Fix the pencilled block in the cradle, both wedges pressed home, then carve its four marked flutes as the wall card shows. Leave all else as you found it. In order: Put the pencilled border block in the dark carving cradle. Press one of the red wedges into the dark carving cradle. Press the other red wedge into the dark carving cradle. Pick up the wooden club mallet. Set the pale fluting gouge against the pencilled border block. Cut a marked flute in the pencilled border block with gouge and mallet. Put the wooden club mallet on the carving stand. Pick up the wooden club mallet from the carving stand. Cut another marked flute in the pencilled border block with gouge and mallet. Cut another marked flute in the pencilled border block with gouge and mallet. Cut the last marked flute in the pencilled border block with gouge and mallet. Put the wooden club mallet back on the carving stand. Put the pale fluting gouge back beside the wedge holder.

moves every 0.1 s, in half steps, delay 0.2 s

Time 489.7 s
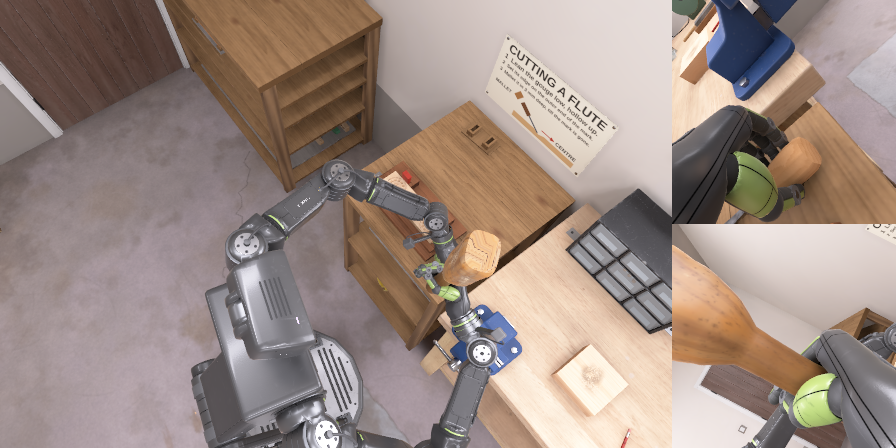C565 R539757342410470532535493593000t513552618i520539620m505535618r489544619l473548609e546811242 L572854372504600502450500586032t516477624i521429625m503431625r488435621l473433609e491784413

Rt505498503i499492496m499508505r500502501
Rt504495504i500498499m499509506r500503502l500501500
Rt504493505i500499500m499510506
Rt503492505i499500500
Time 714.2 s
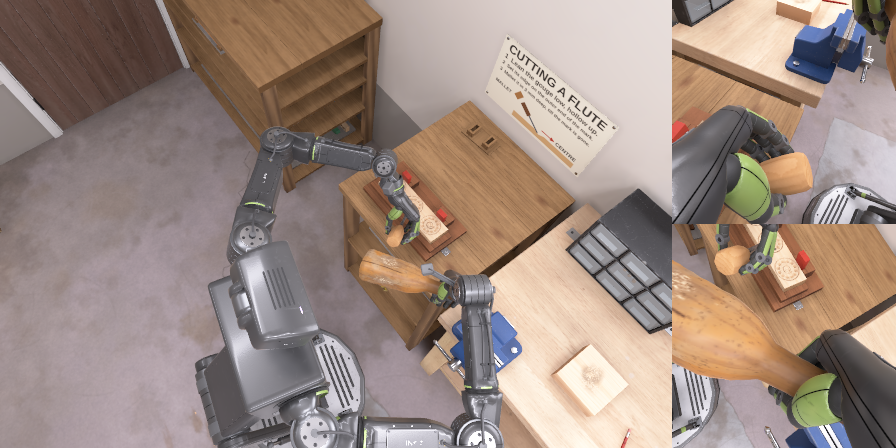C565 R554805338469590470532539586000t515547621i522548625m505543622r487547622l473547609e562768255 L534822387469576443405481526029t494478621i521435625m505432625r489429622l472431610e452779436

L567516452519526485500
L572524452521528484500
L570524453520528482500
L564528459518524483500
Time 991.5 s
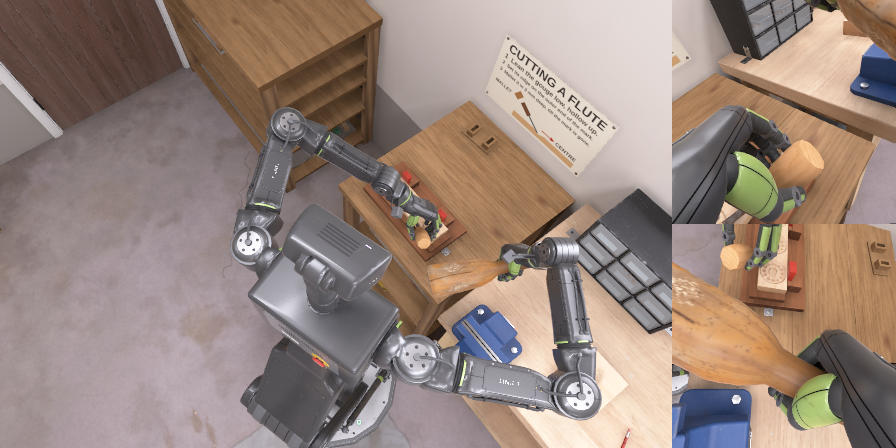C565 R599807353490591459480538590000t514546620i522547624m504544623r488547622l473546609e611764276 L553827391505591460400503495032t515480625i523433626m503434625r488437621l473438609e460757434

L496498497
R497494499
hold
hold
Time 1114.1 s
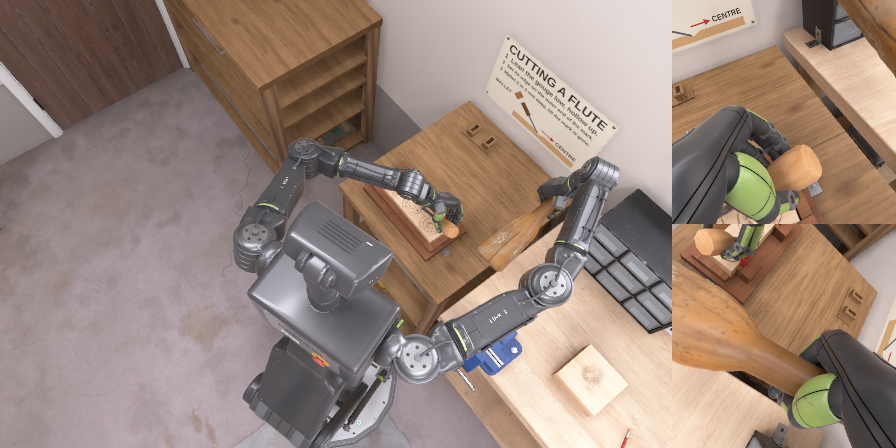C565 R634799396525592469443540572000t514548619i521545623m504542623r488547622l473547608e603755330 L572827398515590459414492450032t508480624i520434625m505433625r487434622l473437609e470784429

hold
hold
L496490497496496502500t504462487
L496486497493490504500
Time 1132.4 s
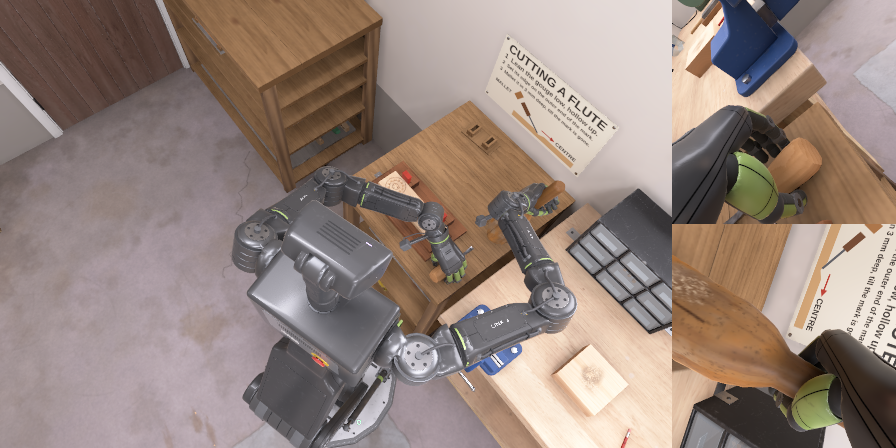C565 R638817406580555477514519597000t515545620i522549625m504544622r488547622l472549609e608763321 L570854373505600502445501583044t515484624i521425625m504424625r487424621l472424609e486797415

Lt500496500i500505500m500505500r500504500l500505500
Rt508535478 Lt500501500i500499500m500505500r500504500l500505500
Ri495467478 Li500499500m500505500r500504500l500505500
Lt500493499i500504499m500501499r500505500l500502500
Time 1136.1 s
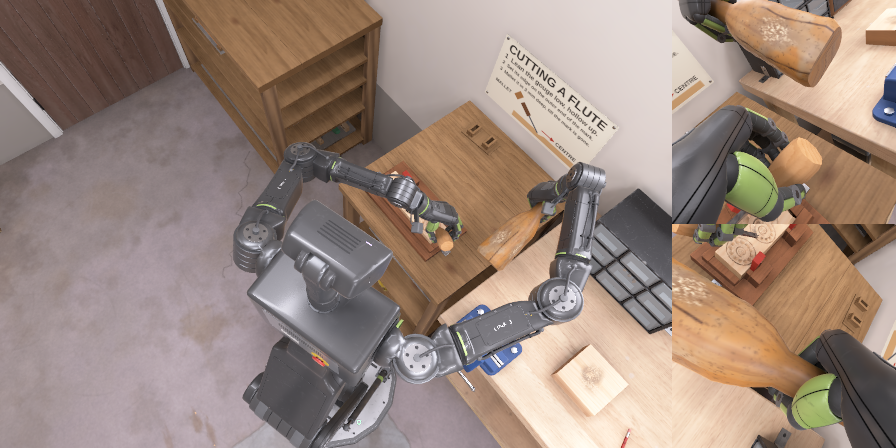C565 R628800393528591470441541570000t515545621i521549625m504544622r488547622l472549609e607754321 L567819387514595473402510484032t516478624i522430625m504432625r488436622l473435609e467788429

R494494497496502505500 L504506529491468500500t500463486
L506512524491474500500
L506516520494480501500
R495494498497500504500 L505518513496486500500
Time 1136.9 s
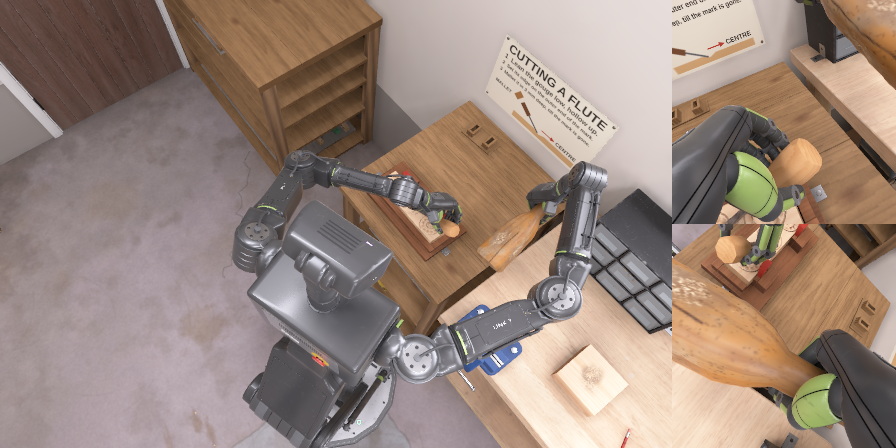C565 R627800392526591468440541568000t515545621i521549625m504544622r488547622l472549609e607754322 L571824397524592468415504448032t515478624i522430625m504432625r488436622l473435609e467794427

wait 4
R494494497497500504500
hold
hold
hold
L497500499500498500500
L498502501499498503500
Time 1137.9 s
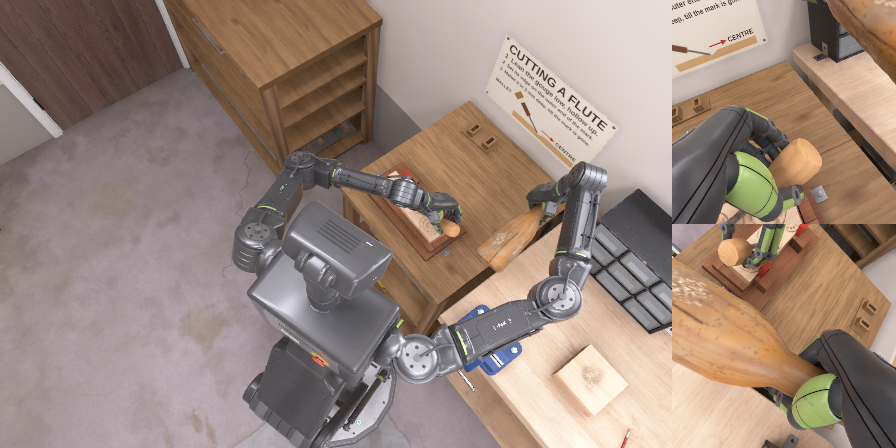C565 R627800391526591467440542568000t515545621i521549625m504544622r488547622l472549609e607754322 L571824397524592468415504447032t515478624i522430625m504432625r488436622l473435609e467794426

L498504501499498503500
L498502501
L496504500500498500500
L496506500
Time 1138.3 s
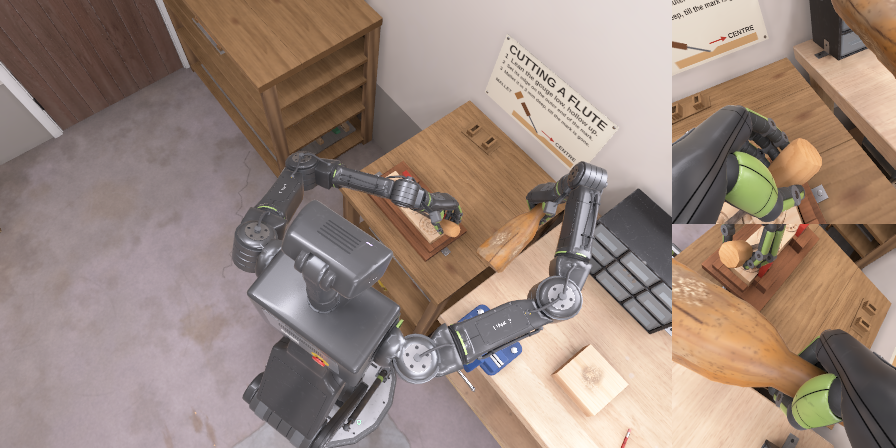C565 R627800391526591467440542568000t515545621i521549625m504544622r488547622l472549609e607754322 L572826397523592468416503446032t515478624i522430625m504432625r488436622l473435609e468794426

Le503496501
hold
hold
hold
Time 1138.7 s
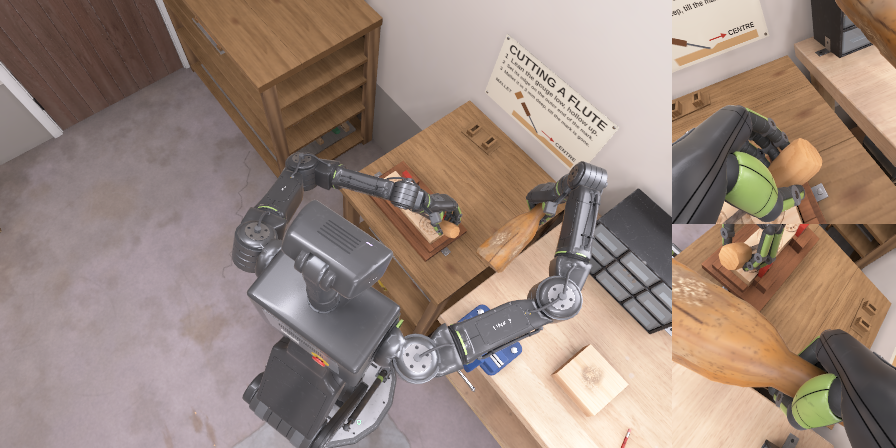C565 R627800391526591467440542568000t515545621i521549625m504544622r488547622l472549609e607754322 L572827398523592468416503445032t515478624i522430625m504432625r488436622l473435609e467795426

hold
R465530541507518505500t510533480e493514517 L497498499
R437568586516538505500e489532531
R419584612520544503500e483542543 L497500499
R434560592516534500500
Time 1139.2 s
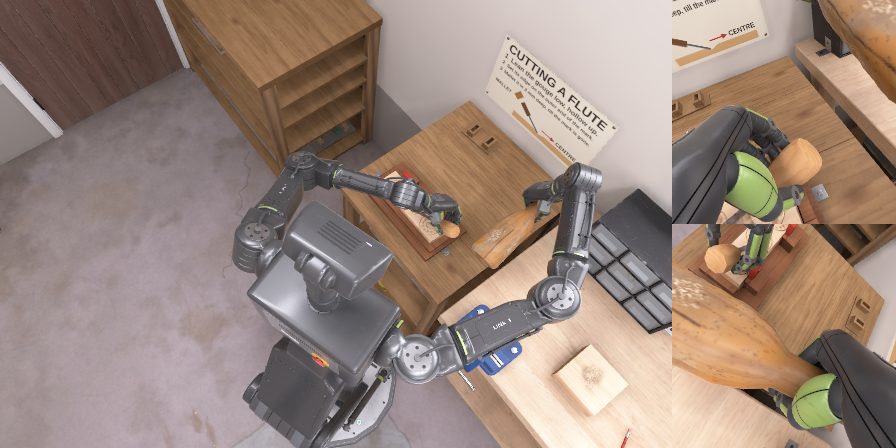C565 R623806397522593470445538575000t515545621i521549625m504544622r488547622l472549609e607755323 L572827397523592469416503445032t515478624i522430625m504432625r488436622l473435609e467794426

R510476476494492506500 Lt504463486i498521493m501511496r500507497
R584396369476458511500t511537478i495465474l502497499 Lt510461486i499517494
R586402372480464509500t510535479l501498499
R536454435489484508500t509533480i495461472e501478493
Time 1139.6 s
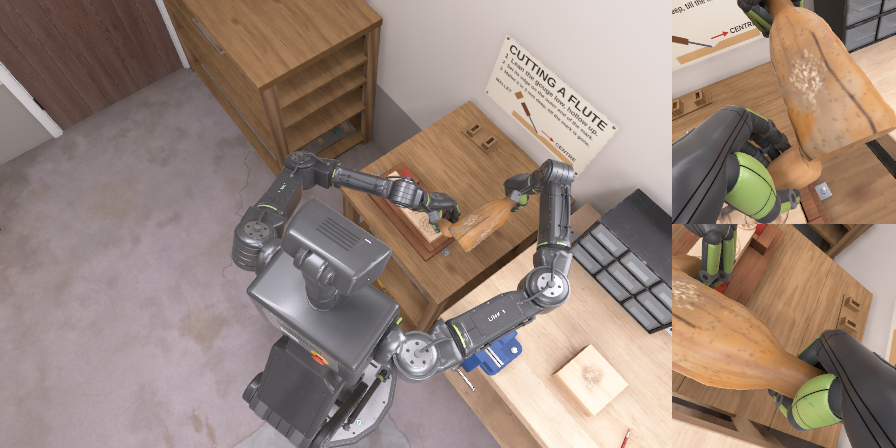C565 R620810403520593470450536578000t515545621i521548625m504543622r488547622l472549609e605760328 L571828399523592468416503445032t511480624i521432625m504432625r487435621l473435609e467794426

R501486488 L497498499i499520494m500510497r501505498
hold
R491492505496500502500t509533480
R495494496
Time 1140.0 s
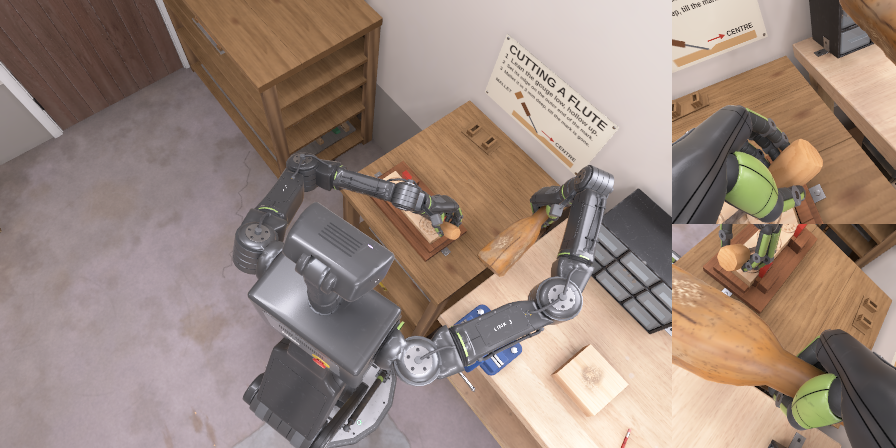C565 R629801390521592466440539569000t515545621i521549625m504543622r488547622l473548608e607754323 L572827397523592469416503446032t515479624i522431625m504432625r487436621l473435609e468794426

hold
hold
hold
hold
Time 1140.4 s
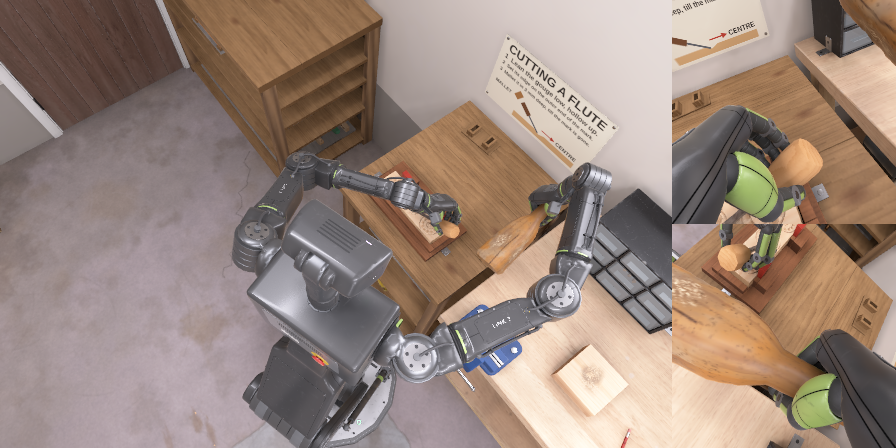C565 R628801390522591466440540569000t515545621i521549625m504543622r488547622l473548608e607754323 L572827398523592468416503445032t515479624i522431625m504432625r488436621l473435609e468794426

R493494499 L496498500
hold
hold
hold
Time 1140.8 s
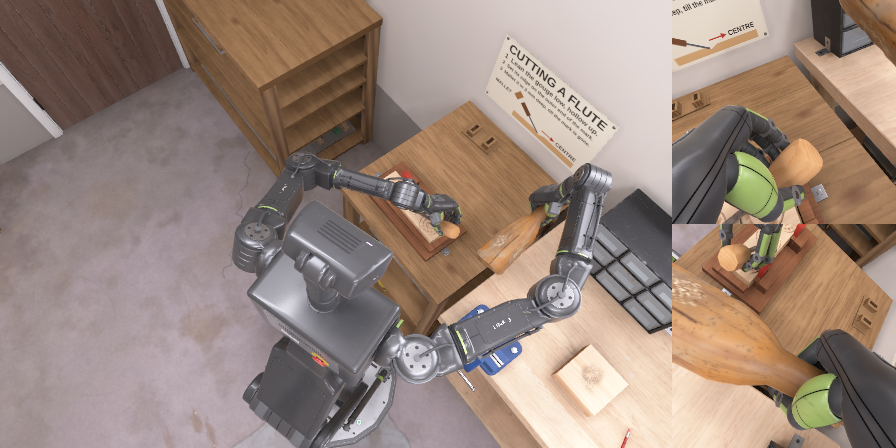C565 R628801390522591466440540569000t515545621i521549625m504543622r488547622l473548608e607754323 L572827397523592468416503445032t515479624i522431625m504432625r488436621l473435609e468794426

R466526546509518504500
R436560596518534504500
R417576620522540502500i495462473 L497498499
R430556594516532500500e486528533
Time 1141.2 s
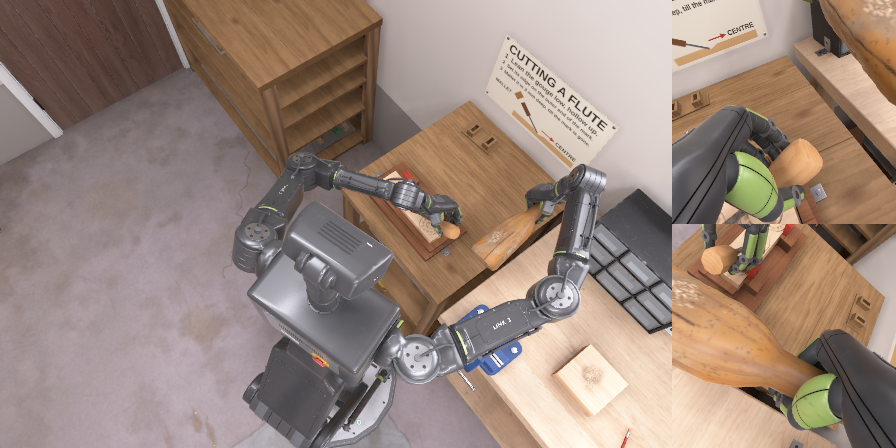C565 R624806397519593469446536576000t515545621i521549625m504543622r488547622l473548608e606756323 L572827397523592469416503446032t515479624i522431625m504432625r488436621l473435609e468794426

R510478476496492505500e502488495
R586398369475460509500t510537478i495465474e512454468 Lt509461486r500505498
R586402372479464507500t510535480e510458472 L501494490
R532454437489484508500t509534480
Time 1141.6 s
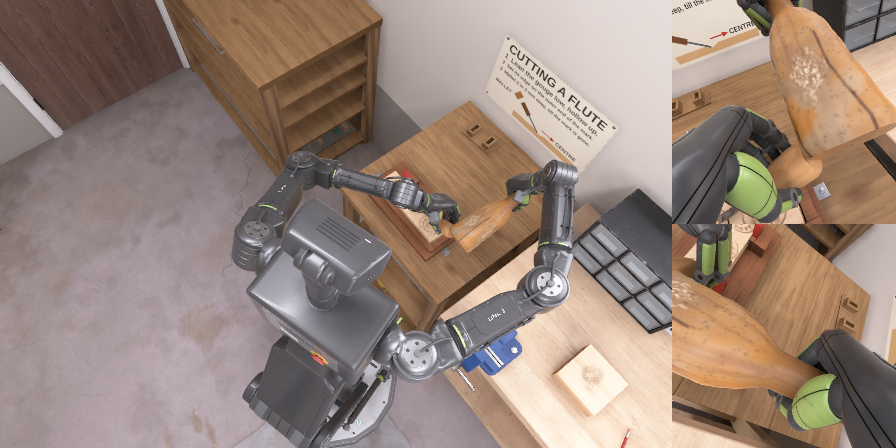C565 R621810403518594471449534579000t515545621i521548625m504542621r488547622l473548608e604760329 L571828398524592468416503446032t513479624i522432625m504432625r488435621l473435609e467795426

hold
hold
Lt504462486i499521493r501502500
hold
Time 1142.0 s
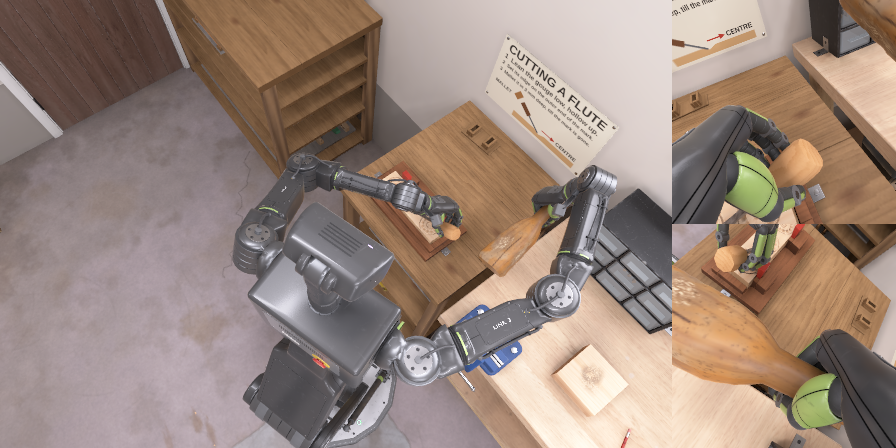C565 R630802390519592467439538570000t515545621i522548625m504542621r488547622l473548608e606755324 L572827397523592469416503446032t516479624i522431626m504432625r487436620l473435609e468795426

hold
L499496494
R497492495
R495492496 L498498496
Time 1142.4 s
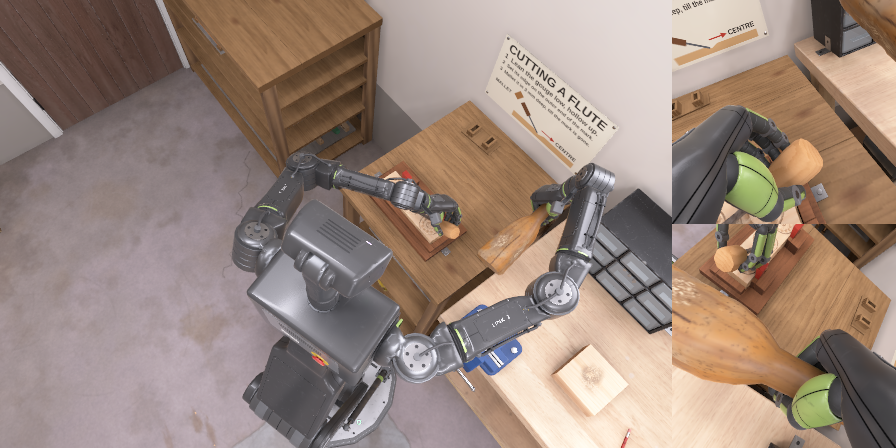C565 R629802391520592466440538570000t515545621i522548625m504542621r488547622l473548608e606755324 L572828397523592469416503445032t516479624i522431626m504432625r488436621l473435609e468795426

R494492497
hold
hold
hold
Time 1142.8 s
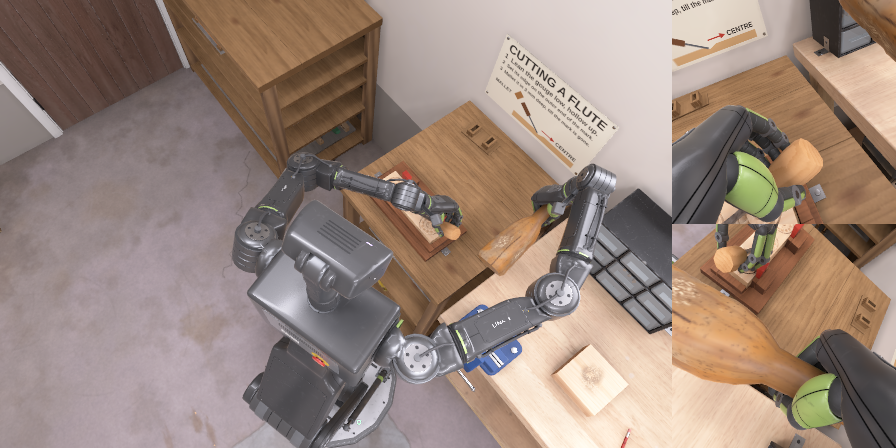C565 R630802391520592466440538570000t515545621i522548625m504542621r488547622l473548608e606755324 L572828397523592469416503445032t516479624i522431626m504432625r488436621l473435609e468795426

L497492499
L500488500
L500494500
L497502499
hold
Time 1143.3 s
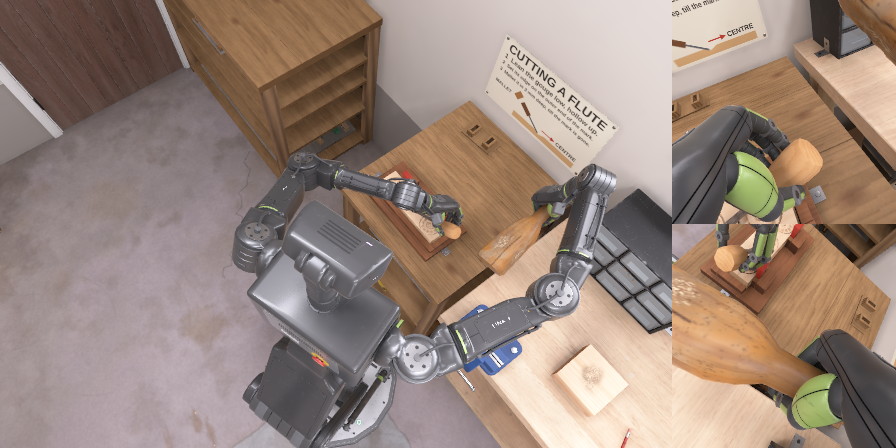C565 R630802390520592466440538570000t515545621i522548625m504542621r488547622l473548608e606755324 L573827397523592469416503445032t516479624i522431626m504432626r488436621l473435609e469794426

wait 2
L497498499
hold
L495492498
L495486498
L496492500
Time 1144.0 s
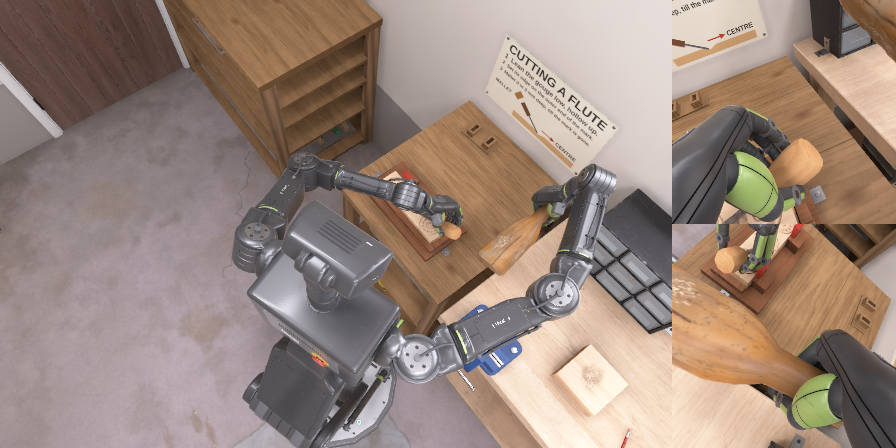C565 R630802390520592466440538570000t515545621i522548625m504542621r488547622l473548608e606755324 L573827397523592469416503445032t516479624i522431626m504432626r488436621l473435609e469795425

L496504500
hold
hold
hold
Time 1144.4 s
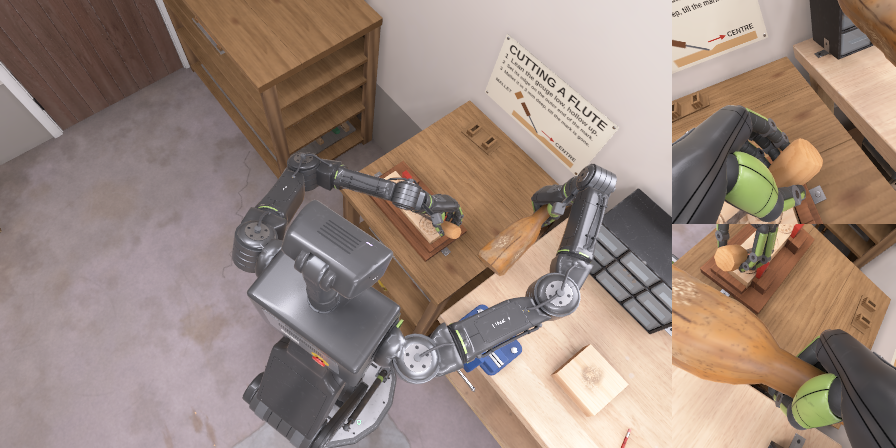C565 R630802390520592466440538570000t515545621i522548625m504542621r488547622l473548608e606755324 L572827397523592468416503445032t516478624i522431626m504432626r488436621l473435609e468795426

hold
hold
L495498503
L494498506
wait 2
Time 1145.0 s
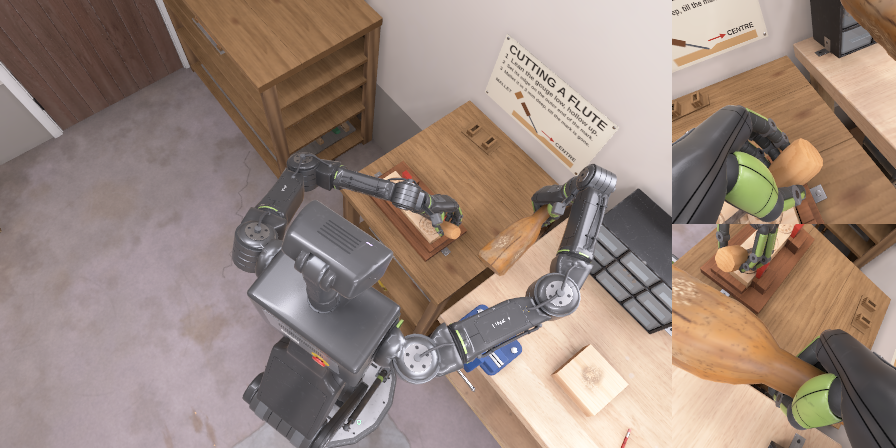C565 R630802390520592466440538570000t515545621i522548625m504542621r488547622l473548608e606755324 L572827397523592469416503445032t516478624i522431626m504432626r488436621l473435609e468795426

hold
R465524549507518501500
R434556597519536497500 L496498497
R415574621522542495500i495463473 L497500499
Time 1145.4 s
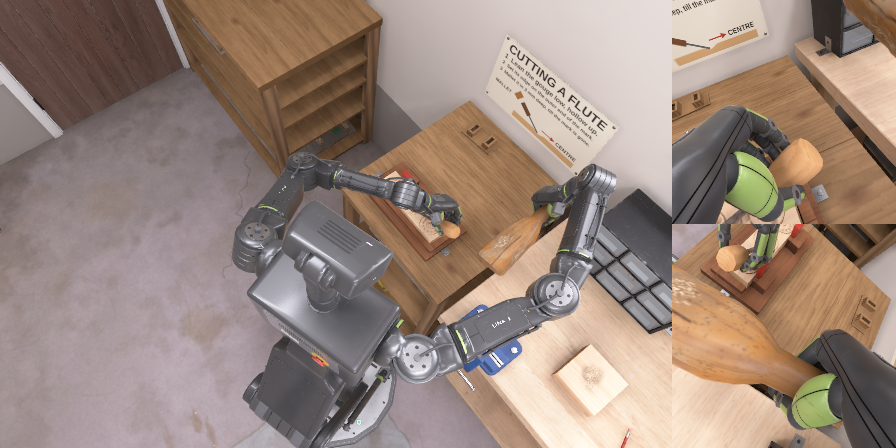C565 R629802391519592467441538571000t514545621i521548625m504542621r488547622l473548608e606755324 L572827398523592469416503445032t516479624i522431626m504432626r488436621l473435609e468795426

R430556594517534498500e487528530 Lt503462486i498522492m500511496
R510478476494494506500e502488495
R583400371476460511500t511536478i495466474e513454470 Lt510461486i499519493
R584404373480464509500t510534480i495464474
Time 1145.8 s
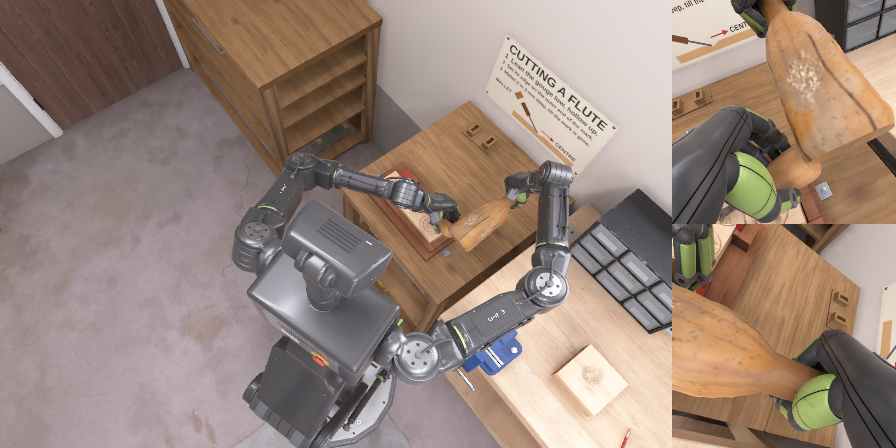C565 R616816411517595474458531585000t514544621i521546624m504541621r488547622l472549609e604761330 L571829399523592469417502445032t509479624i521433625m504432625r488433621l473435609e467795426

R535454438489484508500i495462473
R501488488
R493492504 Lt503463486i500522493
hold
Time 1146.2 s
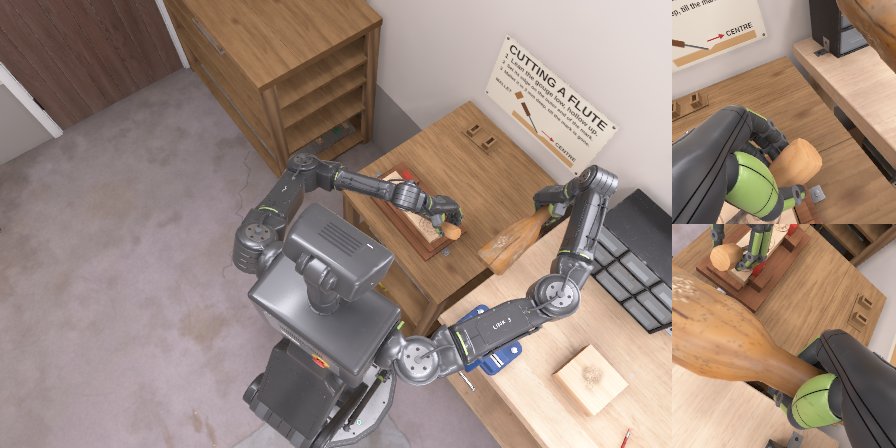C565 R631802391520592467441538571000t515546621i522548625m504542621r488547622l473548608e606755324 L573827396523592469416503446032t516478625i520430625m504432625r488436621l473435609e468795426

hold
hold
hold
L497496495
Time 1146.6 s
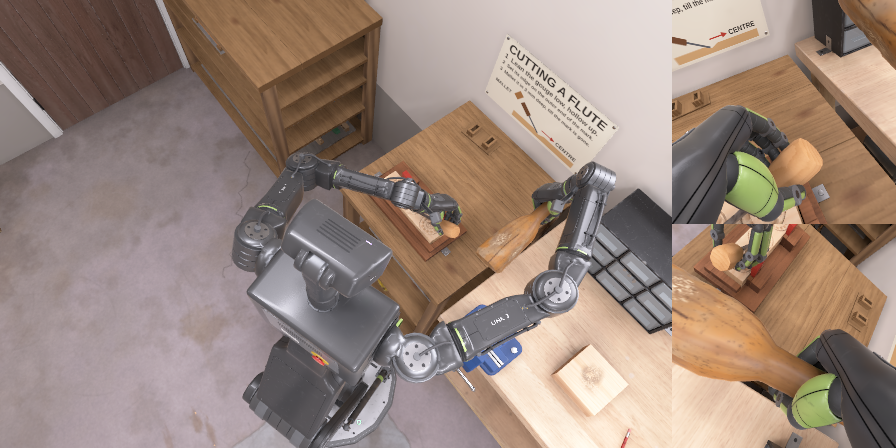C565 R630801392520592466441539571000t515546621i522548625m504542621r488547622l473548608e606754325 L572828398523592468416503445032t516478624i521430625m504432625r488436621l473435609e468795426

L497496495
hold
hold
hold
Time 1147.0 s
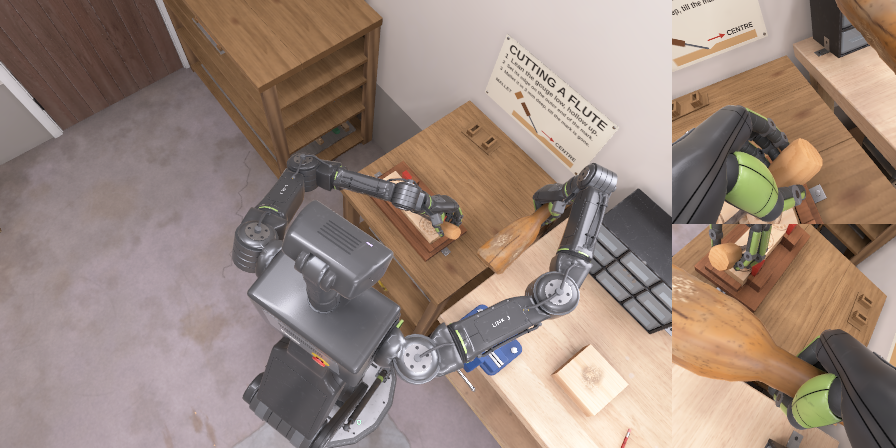C565 R631801392520592467441538571000t515546621i522548625m504542621r488547622l473548608e606754325 L572828397523592468416503445032t516478624i521430625m504432625r488436621l473435609e468795426

hold
L497490499498502501500
L496486500495506503500
L496486502495506503500
L496492502494506501500
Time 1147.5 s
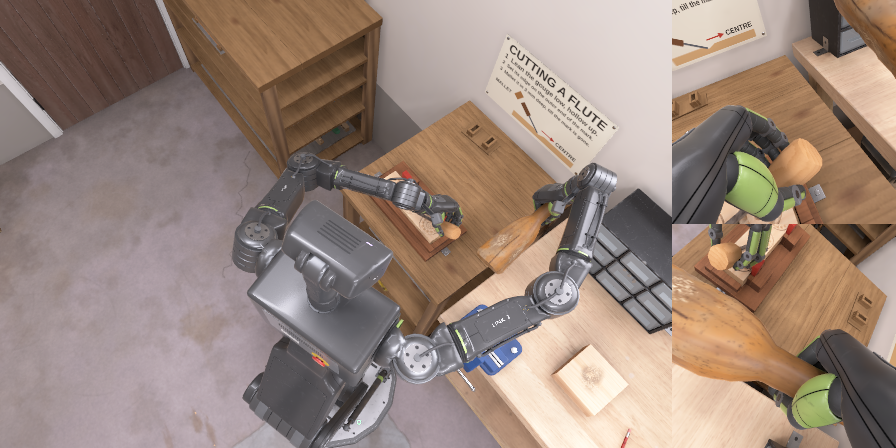C565 R631801392520592467441538571000t515546621i522548625m504542621r488547622l473548608e606754325 L572827397522592467416501446032t516478624i521430625m504432625r488436621l473435609e468795426

L496494500494506501500
L494496501495506503500
L496498500
L496504500
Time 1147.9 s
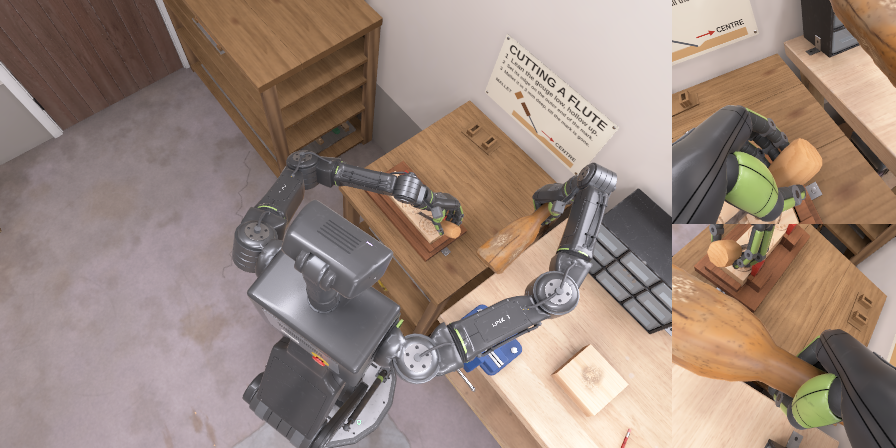C565 R630801392520592467441539571000t515546621i522548625m504542621r488547622l473548608e606754325 L572826397519591462413497451032t516478624i521430625m504432625r488436621l473435609e468793426

hold
hold
Lt502463486
hold
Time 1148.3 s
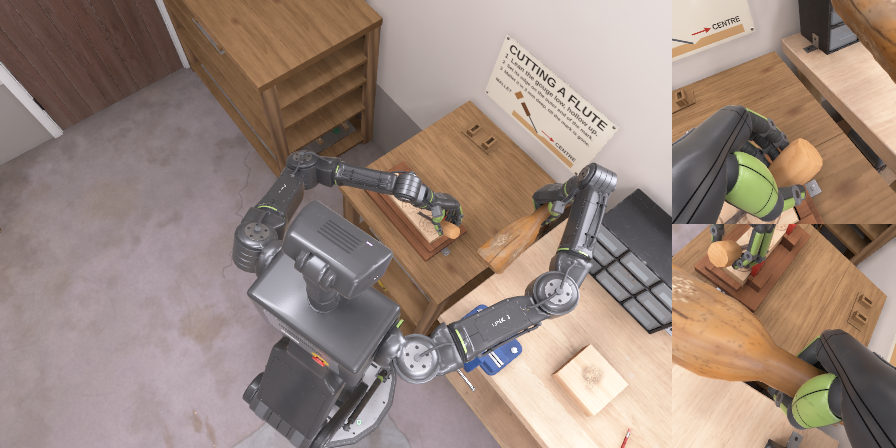C565 R630801392520592467441538571000t515546621i522548625m504542621r488547622l473548608e606754325 L572827397518590461413496451032t516478624i521430625m504432625r488436621l473435609e468793426

hold
hold
L496498502
L495498503
L495498503
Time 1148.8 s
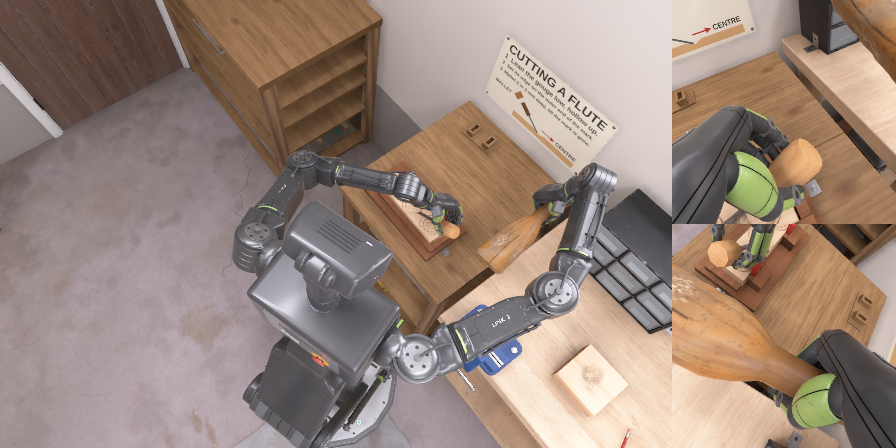C565 R631801392520592467441538571000t515546621i522548625m504542621r488547622l473548608e606754325 L572827397518590461413496451032t515478624i521430625m504432625r488436621l473435609e468793426

hold
hold
R459520542504518500500
R428546589512534498500 L496498497
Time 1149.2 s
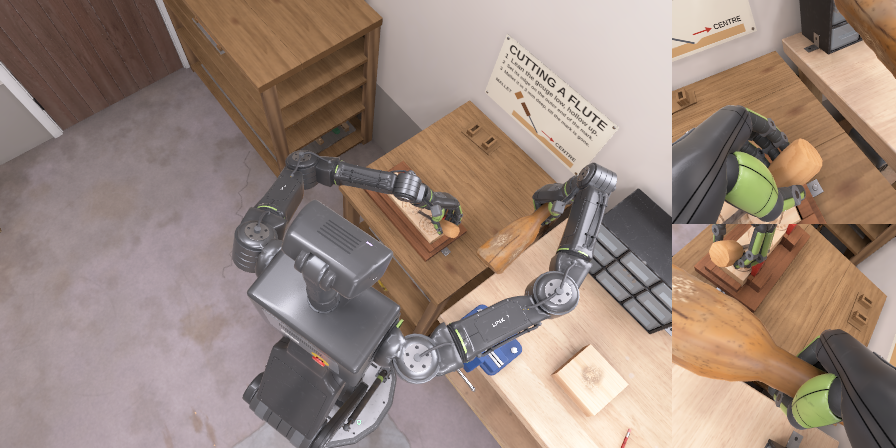C565 R630801392520592467441538571000t515546621i522548625m504542621r488547622l473548608e606754325 L572827398518590461413496451032t515478624i521430625m504432625r488436621l473435609e468793426

R411566614517540498500
R432554589515534499500e485524531
R509476475493494504500e502486495 L500496496
R581396372474460512500t511536478l501498499e512454471 Lt510461486i499518494
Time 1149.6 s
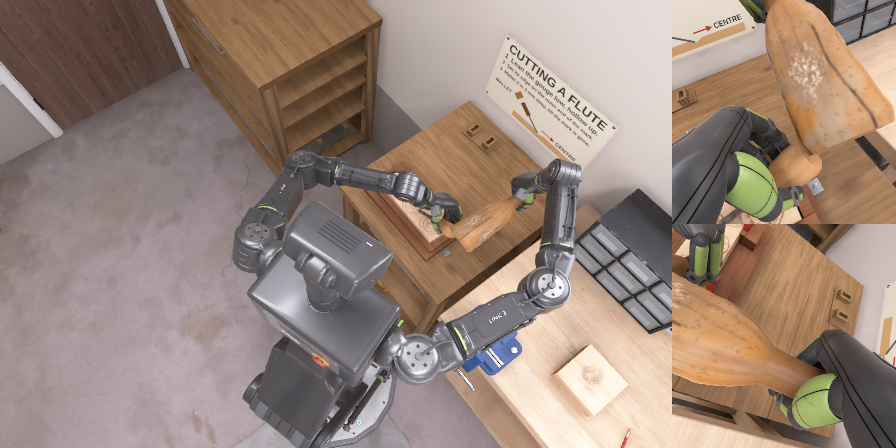C565 R618813409517594471459533585000t514545621i521546624m504542621r488547622l472548608e604759329 L571827398517591462413496451032t512479624i521432625m504432625r488435621l473435609e468793426

R580402375478466510500t510534480l501499500e507460476
R532454437489484508500t510533480e499484498
Re493498513 Li499521493
hold
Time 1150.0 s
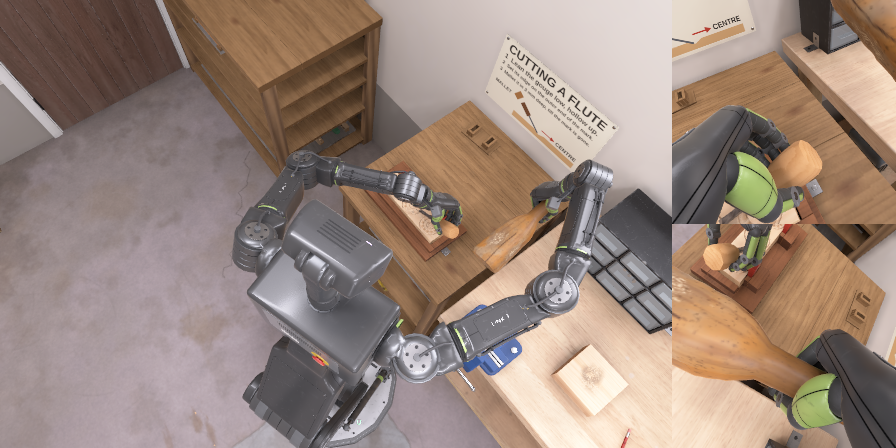C565 R630800391520591465443540571000t514546621i521548625m504542621r488547622l473548608e606754325 L572827397518591461413497451032t514479624i521431625m504432625r488435621l473435609e468793426

hold
L496496500
Ri495462473 L498496496500500500500
hold
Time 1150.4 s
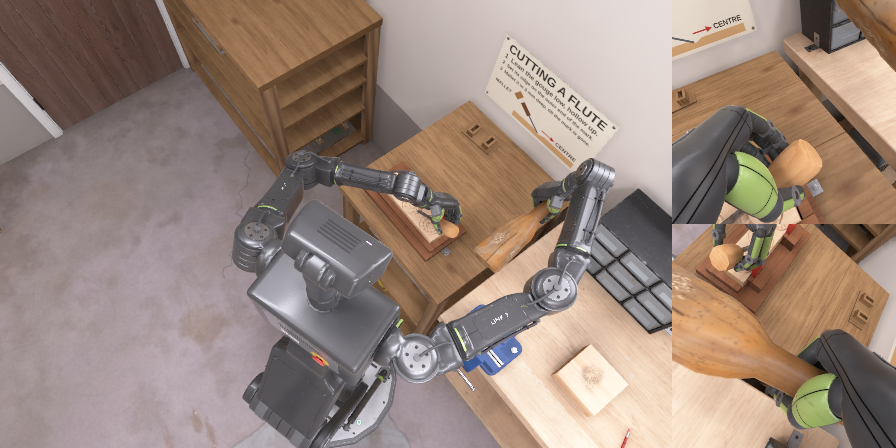C565 R629800392520591464442541571000t515546621i522548625m504542621r488547622l473548608e605753326 L572827398518590461413496451032t515479624i520431625m504432625r488436621l473435609e468793426

L497496495
L496496493
L496496493
hold
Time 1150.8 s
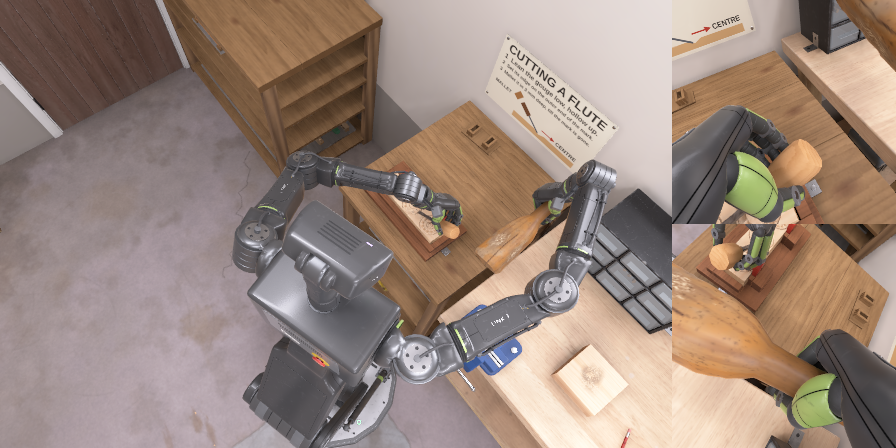C565 R630799391520591464443541571000t515546621i522549625m504542621r488547622l473548608e605753326 L572827397518590461413496451032t515479624i520431625m504432625r488436621l473435609e468793426

hold
hold
L496492500
L495490503
L495494503
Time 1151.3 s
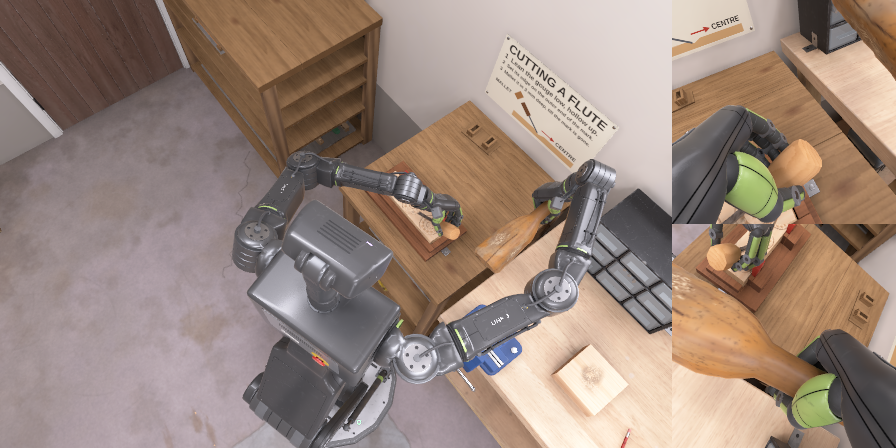C565 R630799391520591464443541571000t515546621i522549625m504542621r488547622l473548608e605753326 L572827396518590461413496451032t515479624i520431625m504432625r488436621l473435609e468794426

L496502500
L496504500
hold
Lr499502500
